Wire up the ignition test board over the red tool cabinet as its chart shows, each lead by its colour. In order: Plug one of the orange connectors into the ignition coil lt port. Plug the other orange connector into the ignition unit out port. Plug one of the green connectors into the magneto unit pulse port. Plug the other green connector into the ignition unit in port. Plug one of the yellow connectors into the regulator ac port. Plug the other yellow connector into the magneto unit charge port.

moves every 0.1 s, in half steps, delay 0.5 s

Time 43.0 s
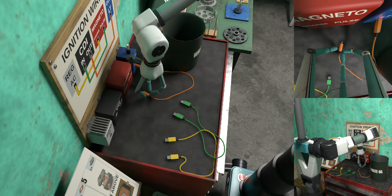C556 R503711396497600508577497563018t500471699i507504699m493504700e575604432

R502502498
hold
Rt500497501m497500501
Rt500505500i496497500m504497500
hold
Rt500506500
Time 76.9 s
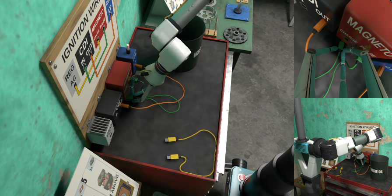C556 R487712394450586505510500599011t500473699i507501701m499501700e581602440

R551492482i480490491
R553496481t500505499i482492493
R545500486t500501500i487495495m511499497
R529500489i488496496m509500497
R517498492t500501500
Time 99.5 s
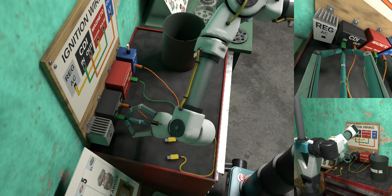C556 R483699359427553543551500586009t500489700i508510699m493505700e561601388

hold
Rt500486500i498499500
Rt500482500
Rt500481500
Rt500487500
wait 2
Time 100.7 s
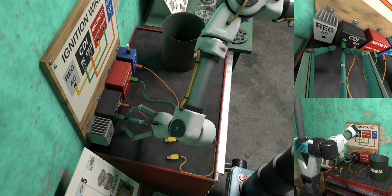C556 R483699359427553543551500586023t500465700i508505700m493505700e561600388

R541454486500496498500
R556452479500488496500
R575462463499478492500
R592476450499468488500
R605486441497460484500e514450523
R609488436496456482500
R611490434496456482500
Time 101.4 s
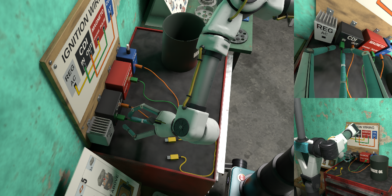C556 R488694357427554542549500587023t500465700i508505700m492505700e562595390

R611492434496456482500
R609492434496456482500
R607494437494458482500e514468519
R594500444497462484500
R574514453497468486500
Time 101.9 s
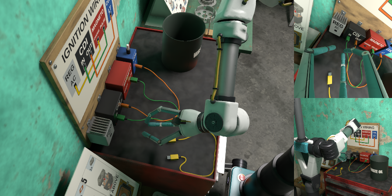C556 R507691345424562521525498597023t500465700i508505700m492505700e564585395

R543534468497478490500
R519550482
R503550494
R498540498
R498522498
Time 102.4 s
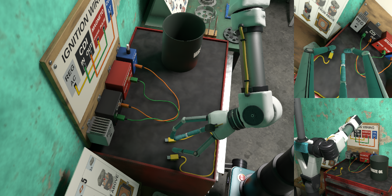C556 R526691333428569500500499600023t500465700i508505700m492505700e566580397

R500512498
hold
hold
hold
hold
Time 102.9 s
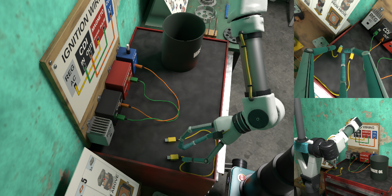C556 R529700330431572494493501600023t500465700i508505700m492505700e565586397

hold
hold
R500500498
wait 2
R490516503
R482532506502502500500e494520499
R476546506e492532495
R478550504e491534491
R484542501
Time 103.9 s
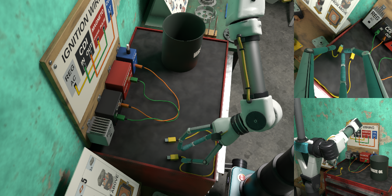C556 R529701330431572494493501600023t500465700i508505700m492505700e564587397

R490532499
R496518498
R498510498
hold
Rm497500502
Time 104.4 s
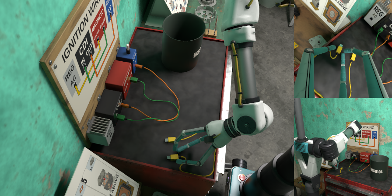C556 R525710332431572496494500600023t500465700i508505700m492505700e563593396

R500502498m494500503
Rm491500503
Rm488501504
Rm485502504
Rt500505500i495497500m503498501
Rm503498500
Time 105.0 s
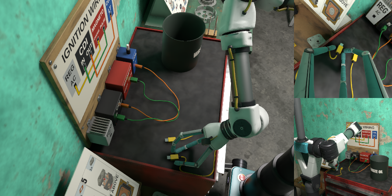C556 R524711332431572496493500600021t500465700i508505700m495503699e562595396

Rt500505500i495497500
Rt500506500
hold
Rt500506500
Rt500506500
Rt500503499i492497497m503498499
R502496496t500507497i486493494m509494496
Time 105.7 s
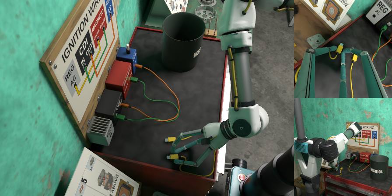C556 R524712332431572496493500600014t500471700i507503701m497502699e562595396

R502480496t500513496i479489490m517489492
R500458496t500519494i472485485m524486487
R490428499t500513496i480489490m517490491
R474414504500504500500e520430522
R439424513500514500500t500512497m517490492e517442517
R405448520502526500500e508468501
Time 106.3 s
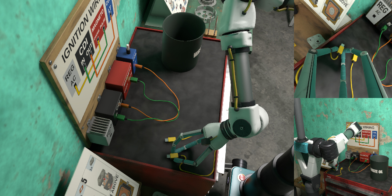C556 R524712332431572496493500600010t500476699i506502701m497502699e563594396

R377472523502532498500e499498492
R362484526502534498500e495512484
R360490528502534498500
R366492530502532498500
R384496526502528500500
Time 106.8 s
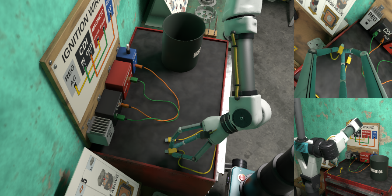C556 R519699333431572498497500600008t500476699i505502700m497501699e565584398

R403500520502520500500
R433504514502512500500
R457506508
R478506504
R488504501
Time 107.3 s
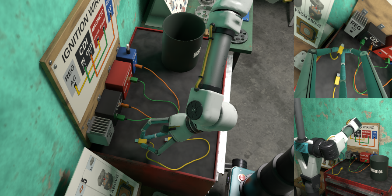C556 R490696341434573517522498597009t500476699i505501700m497501699e564588394

R494500499500500502500
R498500498
hold
hold
R504498498
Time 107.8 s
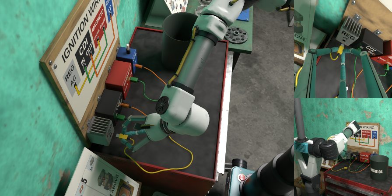C556 R480698343435573521527497596009t500476699i505501700m497501699e562593392

hold
R498498498
R490498499500498500500
R484498501
R484498501
R486498501
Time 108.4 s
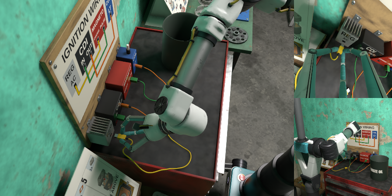C556 R480698343435573521527497596009t500476699i505501700m497501699e562593392

R490498499
R490498499
R490498501
hold
R494496503
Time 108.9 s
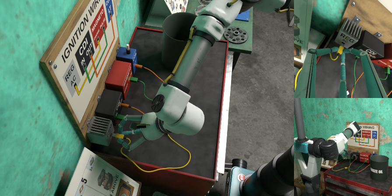C556 R477698344435573520527497596009t500476699i505501700m497501699e562594393

Rt500514496i478488489m519489490
Rt500516495i475487487m522488489
R496498500t500518495i473486486m524487488
hold
R496498500t500523492i468482481m529483483
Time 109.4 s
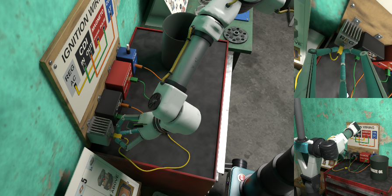C556 R476698344435573520526497596008t500476699i505501700m497501699e562595393

R488498501500508500500t500537485i452473466m545474468
R482498502500512500500t500545479i444469456m553470458
R476498504502512500500i444468455m553469457
R471498509502508502500i444468455
R467500511
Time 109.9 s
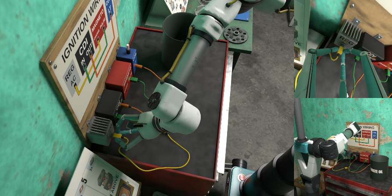C556 R475698344435573520526497596007t500477698i504501700m497501699e562595393

R465498513
R465498513
R469498513
R487500507
R502498504
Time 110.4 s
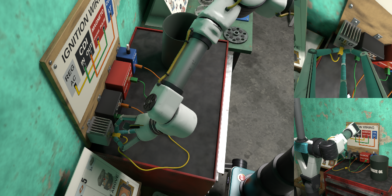C556 R474698344437574523531497595006t500481696i504503700m498503699e561597390

R506498501
R506498501
hold
hold
R502498502500502500500
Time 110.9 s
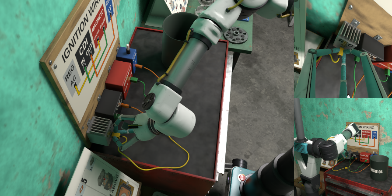C556 R473698344436573523531497595006t500481696i504503700m498504699e561597390

hold
hold
Rt500512495i469482481m526482484
Rt500481500i503502499m494501501
Rt500481500
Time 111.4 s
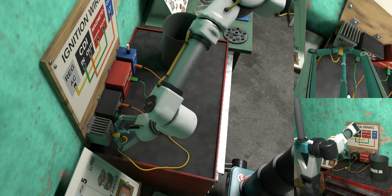C556 R474698344436573524532497595006t500480696i504503700m499503698e561596390

Rt500480500i503504500
Rt500495502
Rt500503502
Rt500507502
Rt500504501
Rt500502501
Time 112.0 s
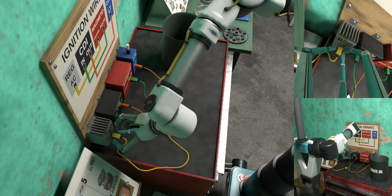C556 R474698345436573524532497595026t500458696i507504699m493504699e562596390

Rt500500501
hold
hold
R510498497502504504500
R518500496503508510500
R523504492505512516500
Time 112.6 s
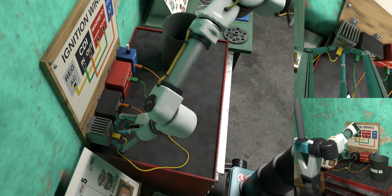C556 R474698345436573524532497595022t500464699i507504699m493504699e562596390

R525508486508516521500e493530466
R527512482510520525500e493548462
R526514480510522525500e490566459
R522512480508520523500e492558455
R518506476508518521500
R512502475506512518500
R506496473505508512500
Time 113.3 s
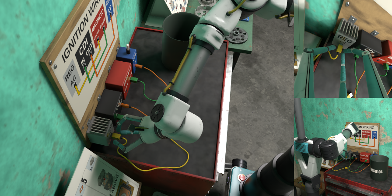C556 R477698345432567530539497592022t500464699i507504699m493504699e561599386

R502496482e499522484
hold
R502498496500502502500
hold
hold
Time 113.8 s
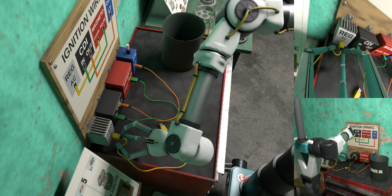C556 R480700341428555542550499587022t500464699i507504699m493504699e560607377

hold
Rt500518501i502501500
hold
Rt500519500
Rt500511499
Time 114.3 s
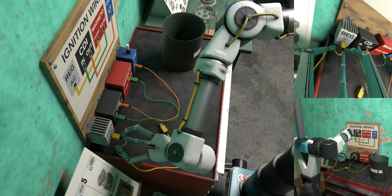C556 R480699340427553544551500586022t500464699i507504699m493504699e560609376

hold
hold
hold
hold
hold
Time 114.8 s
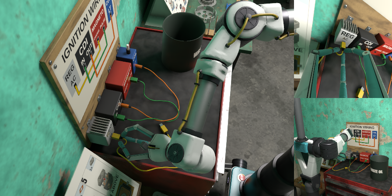C556 R480699340427553544551500586010t500484700i509505699m493505700e560609376

R498498500
R494498501
R488498505
R483498510
R479496514
R473496518t500498501i503499501
R470496521t500495503i505498502
R466496525t500491505i508496503
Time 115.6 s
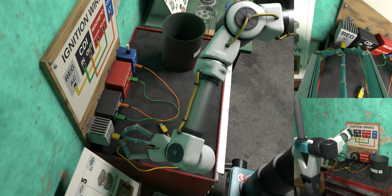C556 R479699340427553544551500586007t500489699i509506699m493505700e560609376

R464496525t500487506i510495503
Rt500484506i511494503
hold
hold
hold
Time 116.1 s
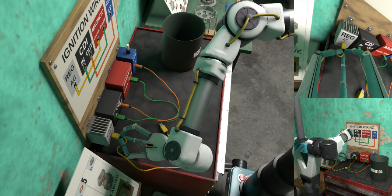C556 R478699341427553543551500586006t500492699i508506699m492505700e560609377

R464500523
R460500525
R458500528
hold
hold
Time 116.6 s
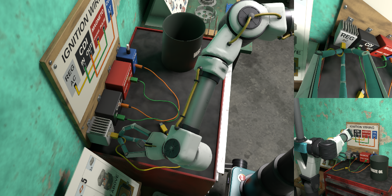C556 R478699341427554543551500586005t500491700i508505700m492505700e560609377

Rt500496500i503500499
Rt500493500i505500499
R458500528t500491500i507500499
Rt500486504i510498502
Rt500482508i512495505
R474496522t500486507i512492506
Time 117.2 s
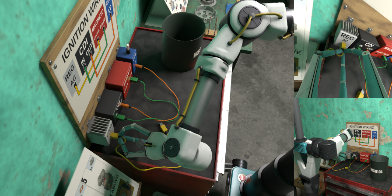C556 R478699341427554542550500586005t500492699i508506699m492505700e560610377

R483496515
R495498506
R504498496
R509498491
Rt500500501i503504500
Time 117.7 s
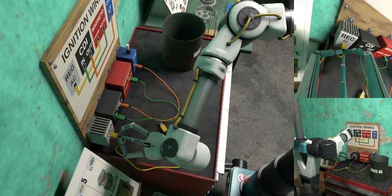C556 R477699341427554543550499586004t500492697i507506698m493505700e560610377

R505498492t500506499i502507499
Ri501509498
Rt500502499i499504499
Ri499498500
Ri499495501
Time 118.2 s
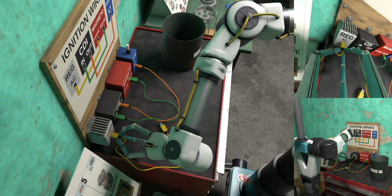C556 R478699341427553544551500586011t500485701i511504700m493505700e560609376

hold
hold
hold
hold
Rt500482500i498498500
